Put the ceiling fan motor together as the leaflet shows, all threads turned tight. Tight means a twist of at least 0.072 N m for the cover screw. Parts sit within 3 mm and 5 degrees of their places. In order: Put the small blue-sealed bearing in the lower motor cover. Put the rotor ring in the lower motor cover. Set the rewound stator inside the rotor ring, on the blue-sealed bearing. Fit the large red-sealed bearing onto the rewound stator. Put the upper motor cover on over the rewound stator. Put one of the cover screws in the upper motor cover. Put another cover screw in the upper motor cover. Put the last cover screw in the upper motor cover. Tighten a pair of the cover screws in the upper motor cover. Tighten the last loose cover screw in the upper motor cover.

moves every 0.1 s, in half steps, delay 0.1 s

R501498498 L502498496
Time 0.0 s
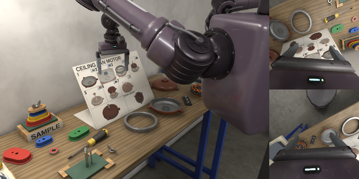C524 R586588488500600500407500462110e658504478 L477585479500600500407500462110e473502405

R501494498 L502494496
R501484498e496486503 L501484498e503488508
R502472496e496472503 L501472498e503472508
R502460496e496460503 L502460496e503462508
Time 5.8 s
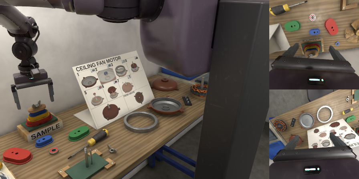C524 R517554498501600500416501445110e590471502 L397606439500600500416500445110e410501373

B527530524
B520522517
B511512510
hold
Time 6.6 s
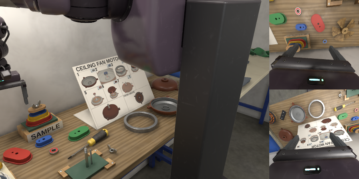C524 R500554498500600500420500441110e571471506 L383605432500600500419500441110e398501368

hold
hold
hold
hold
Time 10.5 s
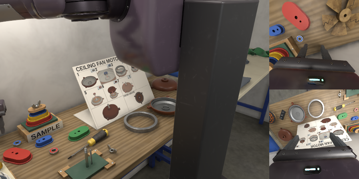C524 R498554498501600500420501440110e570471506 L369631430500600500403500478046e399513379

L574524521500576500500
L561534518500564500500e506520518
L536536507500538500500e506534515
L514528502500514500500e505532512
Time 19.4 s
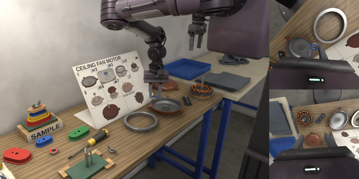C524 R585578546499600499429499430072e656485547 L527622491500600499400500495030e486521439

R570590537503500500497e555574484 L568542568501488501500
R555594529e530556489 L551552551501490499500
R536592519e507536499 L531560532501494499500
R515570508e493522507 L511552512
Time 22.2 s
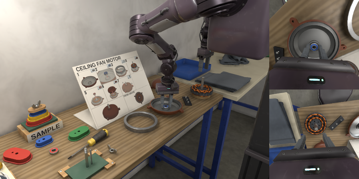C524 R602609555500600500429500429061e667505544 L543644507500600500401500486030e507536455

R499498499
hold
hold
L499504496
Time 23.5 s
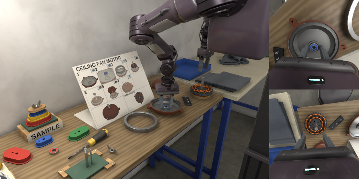C524 R602609555500600500429500429061e667505544 L543644507500600500401500486039e507536455

L500486497
hold
hold
L499500496501500501479
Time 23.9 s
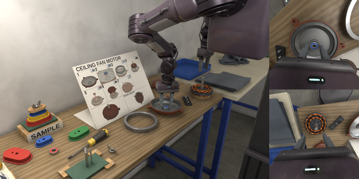C524 R602609555500600500429500429061e667505544 L543642507500600500401500486039e506535455

hold
L500498497500500500500
L500498497
hold
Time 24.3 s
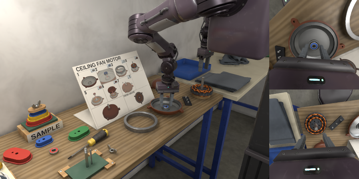C524 R602609555500600500429500429061e667505544 L543642507500600500401500486027e506535455

hold
L500500497
L500506497
L500514497
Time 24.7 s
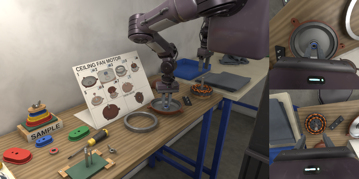C524 R602609555500600500429500429061e667505544 L543643507500600500401499486018e506535455

L500518497
L502520496
L502528496
L502530496
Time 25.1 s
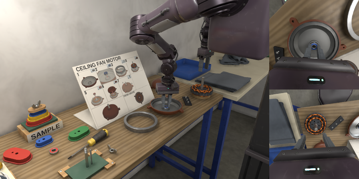C524 R602609555500600500429500429061e667505545 L543644507499600500401499486018e508536455

L502532496
hold
hold
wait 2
L500510494
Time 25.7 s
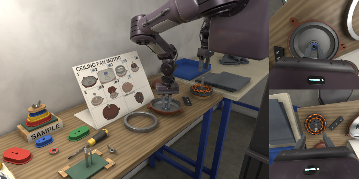C524 R602609555500600500429500429061e666505545 L543644507500600500401500486018e508536455

L498486494e489484499
L485446484
R502494493500500500500 L466412471501500501504
L439430450
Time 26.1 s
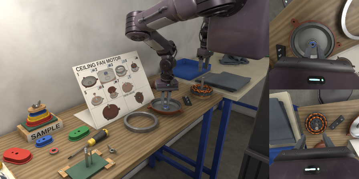C524 R602609556500600500429500429061e667505544 L539634505499600500401499486018e500530452

L416462433500500500507
L404482428e434468428
L402488432500500500510
R500502500 L405490432
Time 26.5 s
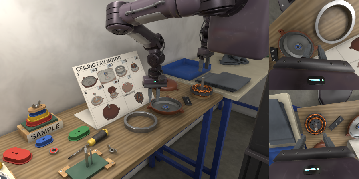C524 R602609555500600500429500429061e667505544 L519628490499600500401499486028e485523436

L405490429499500499504
L405490429e463472416
L407496431500500500500e473476425
L423518443e485492444
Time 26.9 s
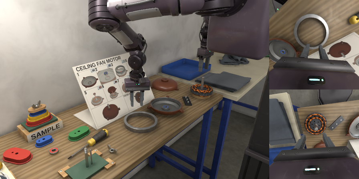C524 R602609555500600500429500429061e667505544 L499627476500600500401500486032e477517417

L442542455e496512469
L468546475e502518490
L489536491e504516504
L500520497
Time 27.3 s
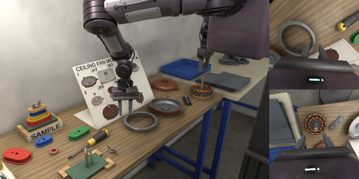C524 R602609555500600500429500429061e667505545 L490636470500600500401500486032e476520412

hold
hold
hold
hold
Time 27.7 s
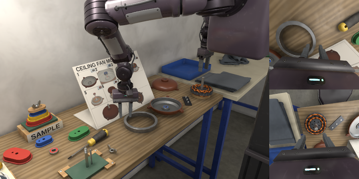C524 R602609555500600500429500429061e667505544 L491636469500600500401500486032e476520413

L500498500
L500498500
L499498499
L499498499
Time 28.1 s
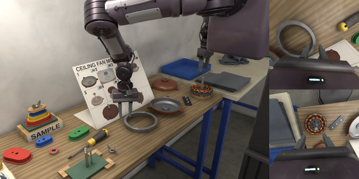C524 R602609555500600500429500429061e667505544 L490636470500600500401500486032e476520413

hold
L500498497
hold
L500506497
L500518497
L502532496
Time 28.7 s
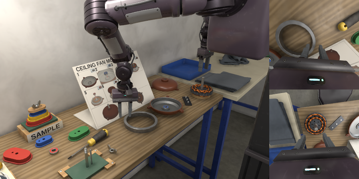C524 R602609555500600500429500429061e667505544 L490637470500600500401500486032e477521413

L502540496
L500538497
L500530497
L500518497
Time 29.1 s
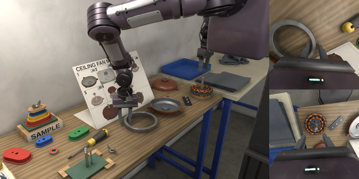C524 R602609555500600500429500429061e667505544 L490645470500600500401500486032e478526415

hold
hold
L500498497501500501467
hold
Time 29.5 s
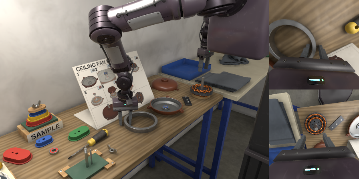C524 R602609555500600500429500429061e667505544 L490647470500600500401500486032e479527416

hold
hold
hold
hold
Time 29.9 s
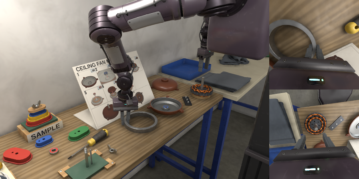C524 R602609555500600500429500429061e667505544 L490647470499600500401500485013e479527415

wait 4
L500500494
hold
hold
L500484494
L503462497
L515430514e490462501
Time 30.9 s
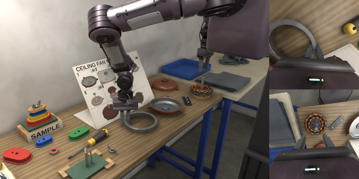C524 R602609555500600500429500429061e667505544 L490645469498600500401498486013e478526415

L532406530e491454511
L556420554e503474540
L576450574e518500569
L587470583e530510585
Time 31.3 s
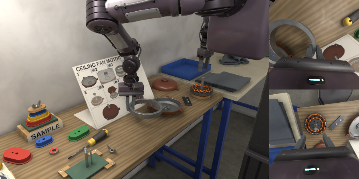C524 R602609555500600500429500429061e667505544 L501629480497600500401497486013e479520422

L588476585500500494500e537510587
L587478583502500493500e544510586
L583484579e550512581
L564510558e550522565
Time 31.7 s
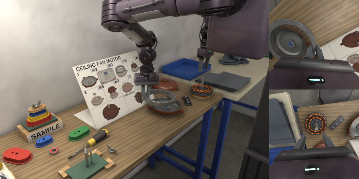C524 R602609555500600500429500429061e667505544 L519626499498600500401498485013e488522441

L542534535e543530545
L519536515e527524524
L505524503
L499510496
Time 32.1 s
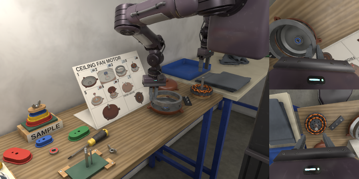C524 R602609555500600500429500429061e667505544 L525634505498600500401498485013e495527448

hold
hold
L503492497500500494500
hold
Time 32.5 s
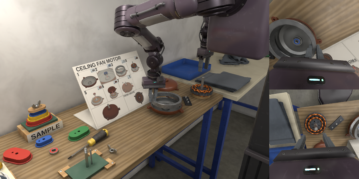C524 R602609555500600500429500429061e667505544 L525635504499600500401499486013e495527448

hold
hold
hold
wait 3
L504502499
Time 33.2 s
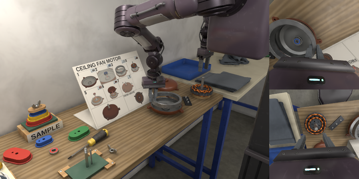C524 R602609555500600500429500429061e667505544 L525635504499600500401499486013e495527447

L503510500
L501514499
L501512499
L503512497
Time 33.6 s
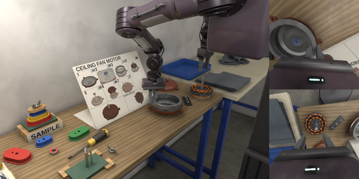C524 R602609555500600500429500429061e667505544 L525638505499600500401499486013e497530448

L502508496
L500504494
hold
hold
